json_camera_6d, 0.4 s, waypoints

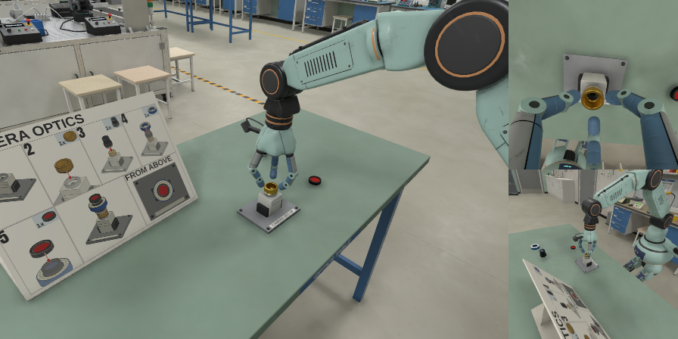R 44 26 795, -6 84 54, 92 -16 35, 39, tips 0 -28 147, 23 14 146, -24 15 147. Base. Camera 551, 5 -84 -54
{"arm": {"position": [0.044, 0.026, 0.795], "rotation": [-0.381, -0.524, 0.762, 0.922, -0.158, 0.353], "gripper": 0.039, "thumb": [0.000, -0.028, 0.147], "index": [0.023, 0.014, 0.146], "middle": [-0.024, 0.015, 0.147]}, "base": [0.000, 0.000, 0.000]}

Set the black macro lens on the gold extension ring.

{"arm": {"position": [0.056, 0.004, 0.798], "rotation": [-0.539, -0.481, 0.691, 0.840, -0.254, 0.479], "gripper": 0.057, "thumb": [0.000, -0.036, 0.147], "index": [0.032, 0.019, 0.146], "middle": [-0.033, 0.019, 0.146]}, "base": [0.000, 0.000, 0.000]}
